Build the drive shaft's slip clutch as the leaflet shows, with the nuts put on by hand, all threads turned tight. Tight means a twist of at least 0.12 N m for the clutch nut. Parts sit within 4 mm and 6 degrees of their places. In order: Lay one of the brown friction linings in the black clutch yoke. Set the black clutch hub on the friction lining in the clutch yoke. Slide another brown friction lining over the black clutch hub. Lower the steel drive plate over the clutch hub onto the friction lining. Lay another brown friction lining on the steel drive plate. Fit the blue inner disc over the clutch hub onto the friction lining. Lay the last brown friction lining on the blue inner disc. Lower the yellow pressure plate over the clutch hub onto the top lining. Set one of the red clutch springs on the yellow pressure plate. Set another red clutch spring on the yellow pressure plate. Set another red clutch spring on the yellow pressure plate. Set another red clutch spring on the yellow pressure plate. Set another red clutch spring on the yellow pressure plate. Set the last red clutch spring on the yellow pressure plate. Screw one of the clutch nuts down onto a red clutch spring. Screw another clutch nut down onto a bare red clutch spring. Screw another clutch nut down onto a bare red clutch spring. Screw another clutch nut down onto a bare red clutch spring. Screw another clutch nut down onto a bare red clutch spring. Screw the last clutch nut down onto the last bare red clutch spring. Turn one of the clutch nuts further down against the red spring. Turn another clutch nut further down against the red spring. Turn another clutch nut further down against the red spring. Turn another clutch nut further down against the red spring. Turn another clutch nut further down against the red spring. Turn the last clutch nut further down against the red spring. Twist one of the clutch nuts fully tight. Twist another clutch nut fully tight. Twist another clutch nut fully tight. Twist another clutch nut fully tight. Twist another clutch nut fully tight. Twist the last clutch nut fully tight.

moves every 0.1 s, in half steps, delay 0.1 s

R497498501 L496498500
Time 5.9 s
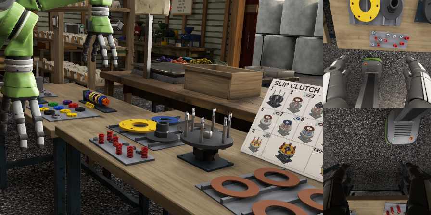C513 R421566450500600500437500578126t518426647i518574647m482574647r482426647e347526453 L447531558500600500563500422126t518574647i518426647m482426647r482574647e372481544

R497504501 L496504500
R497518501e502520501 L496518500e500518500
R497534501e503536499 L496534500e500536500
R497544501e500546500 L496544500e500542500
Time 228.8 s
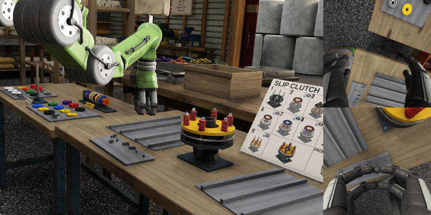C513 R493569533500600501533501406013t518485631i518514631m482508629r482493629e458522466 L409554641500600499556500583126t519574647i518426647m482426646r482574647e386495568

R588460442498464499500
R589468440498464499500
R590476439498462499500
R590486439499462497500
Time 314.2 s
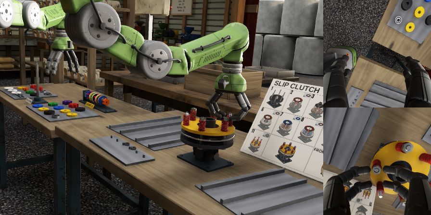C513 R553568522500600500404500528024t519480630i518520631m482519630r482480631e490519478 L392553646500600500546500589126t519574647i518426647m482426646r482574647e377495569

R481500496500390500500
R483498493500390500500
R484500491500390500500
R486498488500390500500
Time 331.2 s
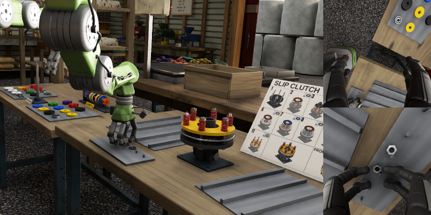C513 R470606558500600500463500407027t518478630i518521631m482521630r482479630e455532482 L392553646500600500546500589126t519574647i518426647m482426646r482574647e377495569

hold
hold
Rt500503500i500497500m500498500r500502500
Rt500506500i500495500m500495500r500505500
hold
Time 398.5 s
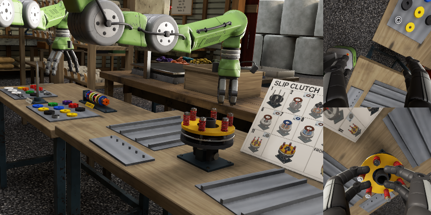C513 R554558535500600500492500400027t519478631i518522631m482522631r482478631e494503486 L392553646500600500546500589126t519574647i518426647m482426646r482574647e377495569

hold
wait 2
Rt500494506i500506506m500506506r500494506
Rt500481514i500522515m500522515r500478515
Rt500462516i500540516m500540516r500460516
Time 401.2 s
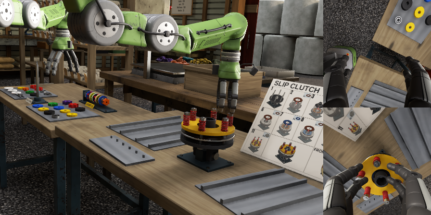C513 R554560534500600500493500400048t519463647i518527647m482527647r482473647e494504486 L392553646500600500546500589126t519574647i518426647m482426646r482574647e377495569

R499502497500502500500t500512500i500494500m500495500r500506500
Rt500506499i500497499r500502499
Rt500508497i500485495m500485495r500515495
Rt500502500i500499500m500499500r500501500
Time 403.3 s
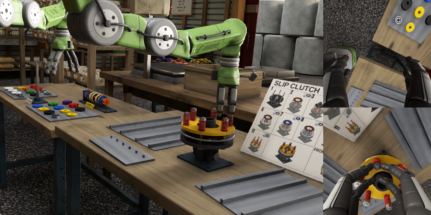C513 R554564535500600501491501400015t519485647i518516647m482510647r482490647e494506485 L392553646500600500546500589126t519574647i518426647m482426646r482574647e377495569

R498498499500510500500m500495500r500505500
R501500503500528500500t500514495i500482493m500484492r500516492
R502500508500564500500t500526487i500466481m500469479r500531479
R505498512500598500500t500534479i500456468m500459465r500541465
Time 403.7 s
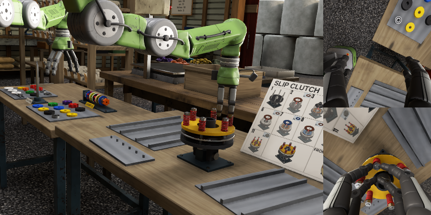C513 R554565535500600501475500403012t519486647i518514647m482505646r482494646e494506486 L392553646500600500546500589126t519574647i518426647m482426646r482574647e377495569

R509498512500614500500
R513498510500618500500i500456469m500459467r500540467
R513498505500618500500
R515498502500618500500
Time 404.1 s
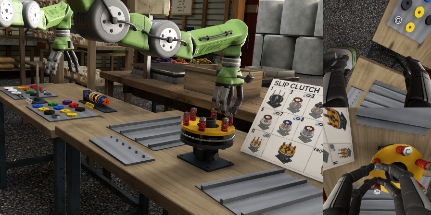C513 R557565538500600500411500454010t519488646i518513646m482504645r482495645e497507489 L392553646500600500546500589126t519574647i518426647m482426646r482574647e377495569

R514498499500618500500
R515498495500618500500
R514498492500618500500
R511498488501618498500
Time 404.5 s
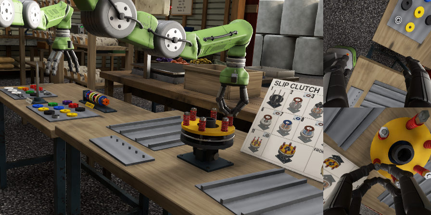C513 R561565538499600500408499539010t519488646i518513646m482504645r482495645e501507490 L392553646500600500546500589126t519574647i518426647m482426646r482574647e377495569

R509498484501618498500
R505498482500618500500
R504498481500618500500
R499498481500618500500
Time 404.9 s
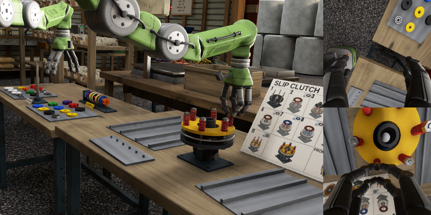C513 R563565535500600500472500596010t519488646i518513646m482504645r482495645e501509488 L392553646500600500546500589126t519574647i518426647m482426646r482574647e377495569

R495498481500618500500
R492498482500618500500
R488498484500618500500
R485498487499614502500
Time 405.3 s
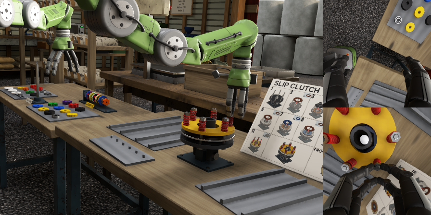C513 R563565532500600501556499583010t519488646i518513646m482504645r482495645e500514486 L392553646500600500546500589126t519574647i518426647m482426646r482574647e377495569

R487498490499586502500
R491498495500556500500
R493498496500542500500
R493498496500538500500
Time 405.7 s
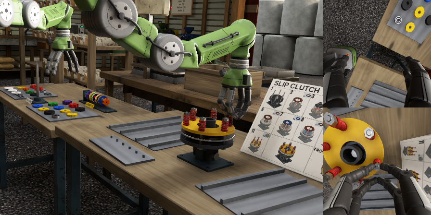C513 R560565530500600501592500538010t518487646i518513646m482504645r482495645e498516485 L392553646500600500546500589126t519574647i518426647m482426646r482574647e377495569

R495498497500524500500
hold
hold
R499498497499498502500t500525486i500465479m500467477r500533477
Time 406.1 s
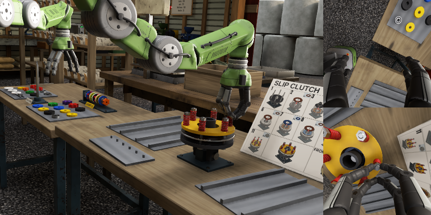C513 R560565530500600501597500525010t518488646i518513646m482504645r482495645e498516485 L392553646500600500546500589126t519574647i518426647m482426646r482574647e377495569

Rt500509496i500487495m500488494r500512494
R499498497500496500500t500499500i500500501m500500501r500500501
R499498497500494500500t500499500i500501500m500501500r500499500
R499498497500494500500t500499500i500501500m500501500r500499500
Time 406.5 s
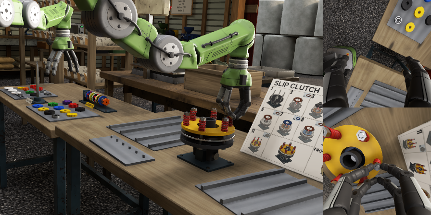C513 R560565530500600500596500527013t518485646i518515647m482506646r482494646e498516485 L392553646500600500546500589126t519574647i518426647m482426646r482574647e377495569

R499496497500488500500t500499499i500502499m500501499r500499499
R503492499500466500500t500495499i500505499m500506499r500494499
R505486503500446500500t500493500i500507500m500511500r500489500
R502470501500450500500t500496501m500511501r500489501
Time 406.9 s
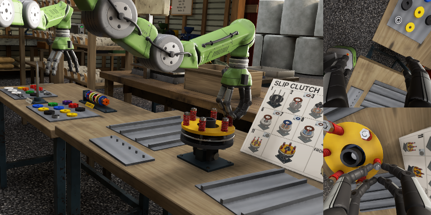C513 R561564530500600500590500544020t518482646i518518646m482509645r482490645e499514485 L392553646500600500546500589126t519574647i518426647m482426646r482574647e377495569

R492458498500460500500t500500501i500501501
R482470495500446500500i500498500
R477488496500424500500m500502500
R475496495500412500500r500499500
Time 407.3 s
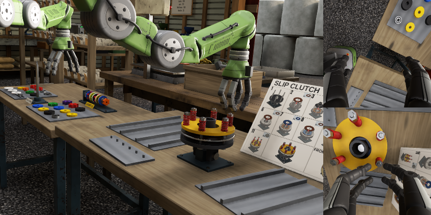C513 R559558530500600500565500576024t518480647i518521646m482519647r482481646e498513485 L392553646500600500546500589126t519574647i518426647m482426646r482574647e377495569

R475498495500410500500i500499500
R475500495500410500500
R475500495500410500500
R475498495500412500500
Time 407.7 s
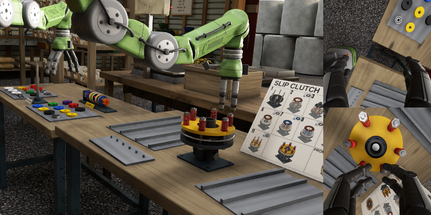C513 R554558529500600500503500600023t518481647i518520646m482520646r482481646e493515483 L392553646500600500546500589126t519574647i518426647m482426646r482574647e377495569

R473498494499410502500
R473498494499410502500
R475500495500412500500
R475500495500412500500
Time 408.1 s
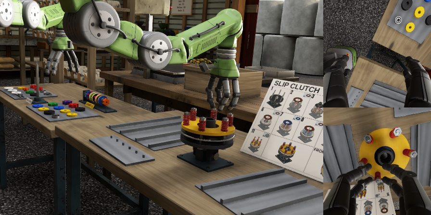C513 R548558529500600500440500580023t518481647i518520646m482520646r482481646e489514481 L392553646500600500546500589126t519574647i518426647m482426646r482574647e377495569

R475498495500410500500
R475498495500410500500
R475500495500412500500
R475500495500412500500
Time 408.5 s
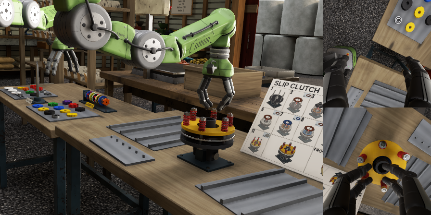C513 R543558528500600500403500526023t518481647i518520646m482520646r482481646e485513479 L392553646500600500546500589126t519574647i518426647m482426646r482574647e377495569

R475498495500410500500
R475498495500410500500
R475498495500412500500
R475500495500412500500
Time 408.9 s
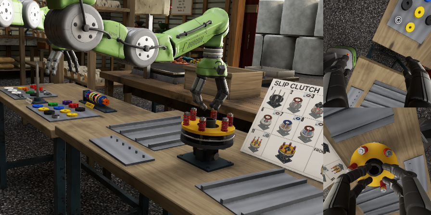C513 R538558527500600500408500460023t518481647i518520646m482520646r482481646e481512477 L392553646500600500546500589126t519574647i518426647m482426646r482574647e377495569

R475500495500410500500
R475500495500410500500
R476498493500412500500
R476498493500412500500
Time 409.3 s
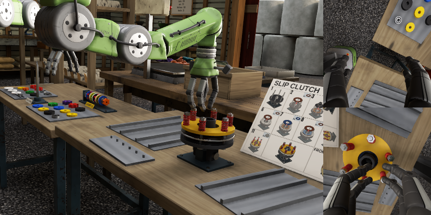C513 R533558527500600500453500412023t518481647i518520646m482520646r482481646e476510475 L392553646500600500546500589126t519574647i518426647m482426646r482574647e377495569

R475498495500412500500
R475500495500410500500
R475500495500410500500
R475500495500412500500
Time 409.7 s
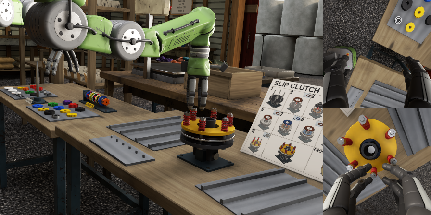C513 R528558526500600500518500402023t518481647i518520646m482520646r482481646e472508472 L392553646500600500546500589126t519574647i518426647m482426646r482574647e377495569

R475498495500412500500e488498493
R476500493500412500500e489506496
R478506494500416500500
R484524496500440500500
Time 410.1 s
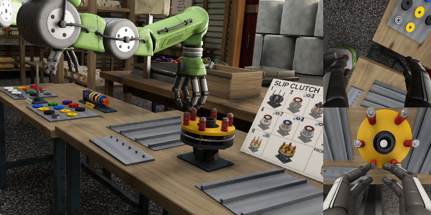C513 R523558525500600500575500434023t518481647i518520646m482520646r482481646e469508470 L392553646500600500546500589126t519574647i518426647m482426646r482574647e377495569

R490542497499468502500
R497532498500486500500
hold
hold
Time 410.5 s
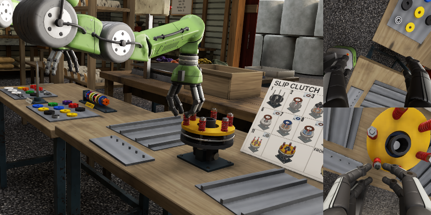C513 R521564525500600500588500453023t518481647i518520646m482520646r482481646e468510469 L392553646500600500546500589126t519574647i518426647m482426646r482574647e377495569

hold
R499498497502502501500t500503500i500498500m500498500r500503500
R500500496501504503500t500505500i500496500m500495500r500505500
R500500496t500505500i500496500
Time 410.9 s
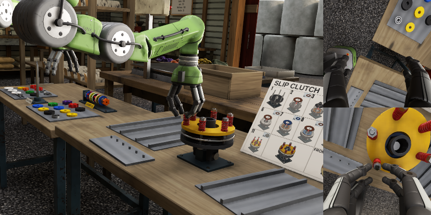C513 R521564525499600501587501451019t518483647i518518646m482518646r482483647e468510469 L392553646500600500546500589126t519574647i518426647m482426646r482574647e377495569

Rt500505500i500496500m500495500r500505500
Rt500501500i500496500m500495500r500505500
Ri500500501m500495500r500505500
Rm500495500r500505500
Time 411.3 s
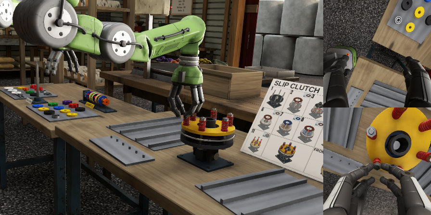C513 R521564525499600500587501451015t518485647i518516647m482512647r482488647e468510469 L392553646500600500546500589126t519574647i518426647m482426646r482574647e377495569

R499500497500502500500i500501499m500495500r500505500
R498500499500512500500i500500499m500495500r500505500
R497498501500528500500m500495500r500505500
R494498503500564500500t500507497i500490497m500492496r500508496
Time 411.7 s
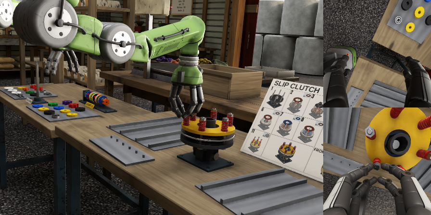C513 R521564525499600500582501442016t518485647i518517646m482507647r482493647e468511469 L392553646500600500546500589126t519574647i518426647m482426646r482574647e377495569

R491498508500598500500t500520491i500472487m500475485r500525485
R490500513498614499500t500531482i500459474m500462470r500538470
R494500515500618500500t500534479i500457470m500460467r500541467
R498498515500618500500i500457470r500540467
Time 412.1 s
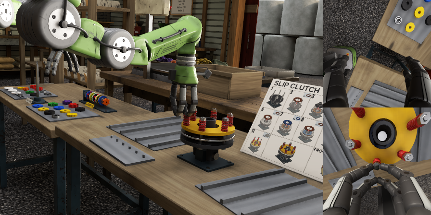C513 R519565528499600500516500401010t518487646i518513646m482505645r482496645e468515471 L392553646500600500546500589126t519574647i518426647m482426646r482574647e377495569

R503498515500620500500
R506498513500620500500
R510498510500618500500
R514498508500618500500
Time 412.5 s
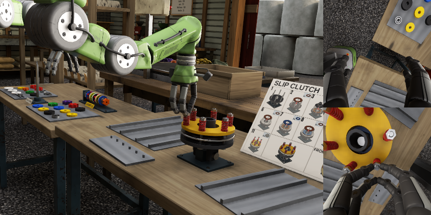C513 R520565532499600500433500425010t518487646i518513646m482505645r482496645e471519474 L392553646500600500546500589126t519574647i518426647m482426646r482574647e377495569

R516498504500618500500
R516498500500620500500
R517498498500620500500
R517498494500618500500
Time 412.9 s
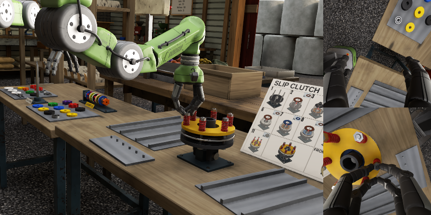C513 R523565534500600501400500505010t518487646i518513646m482505645r482496645e474522477 L392553646500600500546500589126t519574647i518426647m482426646r482574647e377495569

R516498488499618502500
R513498485499618502500
R512498484498620499500
R508498482498618499500
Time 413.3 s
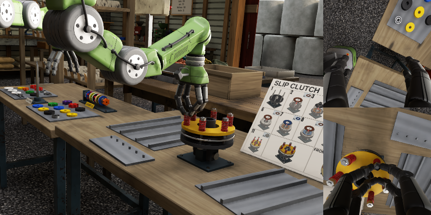C513 R527565532500600500441500580010t518487646i518513646m482505645r482496645e476525478 L392553646500600500546500589126t519574647i518426647m482426646r482574647e377495569

R505498480500618500500
R501498478500618500500
R496498479499614502500
R496500484499586502500
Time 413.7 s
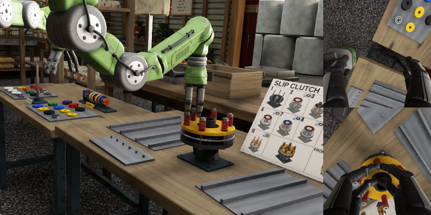C513 R528565528500600500524500597010t518487646i518514646m482505645r482496645e476529476 L392553646500600500546500589126t519574647i518426647m482426646r482574647e377495569

R495498488500556500500
R496498491500542500500t501530483i499459473m500463472r500537471
R495498493500536500500t501525487i499465479m500469479r500532478
R497498494497522501500t501528484i499462475m500465474r500535474
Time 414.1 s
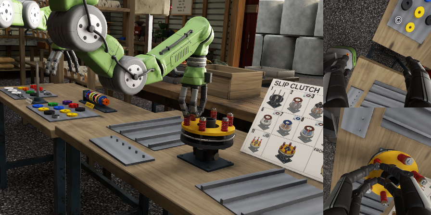C513 R527565526500600501557499582010t518487646i518514646m482505645r482496645e475530475 L392553646500600500546500589126t519574647i518426647m482426646r482574647e377495569

Rt501531482i499458471m500462471r500538470e494464494
Rt501532480i499456469m500460468r500540467
R499498497500500500500i499457469
Ri499457469r500540468
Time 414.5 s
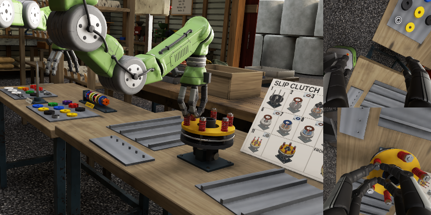C513 R527565526500600500560500580010t518487646i518513646m482505645r482496645e476530475 L392553646500600500546500589126t519574647i518426647m482426646r482574647e377495569

Ri499457469
Rt500525487i499465479m500468478r500532478
Rt500509496i500487495m500488494r500512494
R499498497500498500500t500499500i500500501m500500501r500499500
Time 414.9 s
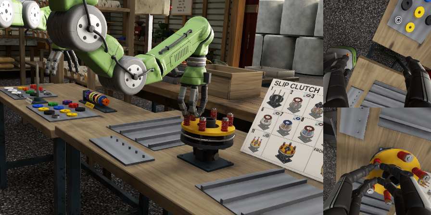C513 R527565526500600500560500580011t518487646i518514646m482505645r482495645e476530475 L392553646500600500546500589126t519574647i518426647m482426646r482574647e377495569

R499500497500496500500t500499500i500501500m500501500
R499500497500494500500t500498500i500501500m500501500r500499500
R499498497500494500500i500502499m500502499r500499499
R498496499500494500500t500495500i500505500m500507500r500494500
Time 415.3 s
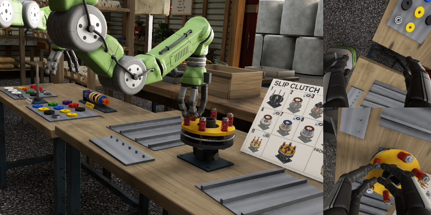C513 R527565526500600500556500583016t518484646i518517646m482507646r482493646e476530475 L392553646500600500546500589126t519574647i518426647m482426646r482574647e377495569

R500492500500494500500t500495500i500506500m500511501r500489501
R501486498500494500500t500497500m500510501r500489501
R501470498500488500500i500501500m500507501
R502460501500474500500i500498500
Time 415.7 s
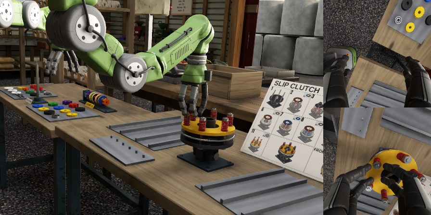C513 R527562527500600500551500586026t518480646i518522647m482518646r482482646e476527476 L392553646500600500546500589126t519574647i518426647m482426646r482574647e377495569

R507470508502448501500m500502500
R511488513502426501500
R514498515500416500500
R514498515500414500500
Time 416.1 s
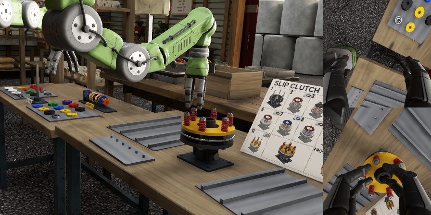C513 R529558530499600500504500600023t518480646i518520646m482519646r482481646e478521478 L392553646500600500546500589126t519574647i518426647m482426646r482574647e377495569

R513498514500414500500
R510498515501414498500
R510498515503414499500
R511498513503414499500
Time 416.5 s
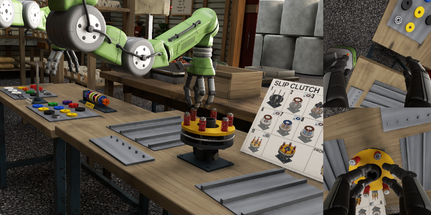C513 R532558533499600500443500582023t518480646i518520646m482520646r482481646e480518481 L392553646500600500546500589126t519574647i518426647m482426646r482574647e377495569

R513498514501414498500
R513498514500412500500
R513498514500414500500
R514498515501414498500
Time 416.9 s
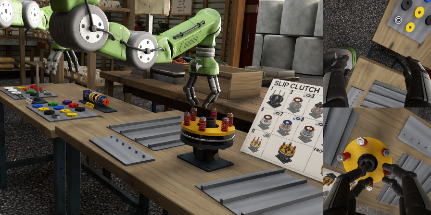C513 R535558537499600500405499530023t518480646i518520646m482520646r482481646e483513483 L392553646500600500546500589126t519574647i518426647m482426646r482574647e377495569

R513498514503414499500
R513498514503414499500
R511498513500414500500
R513498514500412500500
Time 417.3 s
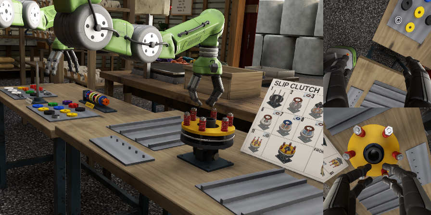C513 R538558541499600500406499466023t518480646i518520646m482520646r482481646e485509486 L392553646500600500546500589126t519574647i518426647m482426646r482574647e377495569

R513498514501412498500
R513498514503414499500
R513498514503414499500
R511500513501414498500
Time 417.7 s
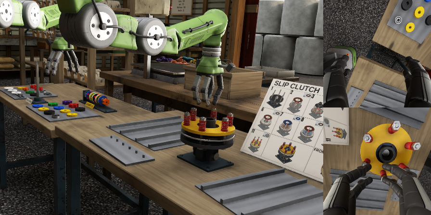C513 R541558545499600500446500416023t518480646i518520646m482520646r482481646e488505489 L392553646500600500546500589126t519574647i518426647m482426646r482574647e377495569

R511500513501414498500
R511504513500418500500
R507524508500442500500
R502542504503470499500
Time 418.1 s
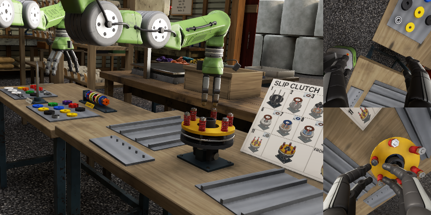C513 R543560548499600499499499400023t518480646i518520646m482520646r482481646e490502492 L392553646500600500546500589126t519574647i518426647m482426646r482574647e377495569

R501532498
hold
R499498497500500500500
hold
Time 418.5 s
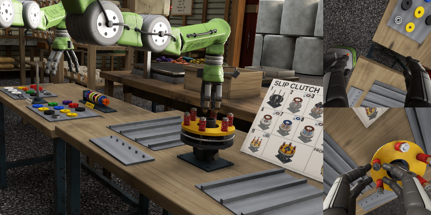C513 R543565548499600500504500400023t518480646i518520646m482520646r482481646e490503492 L392553646500600500546500589126t519574647i518426647m482426646r482574647e377495569

Re501474503
hold
hold
Rt500502500i500498500m500498500r500502500e499486502
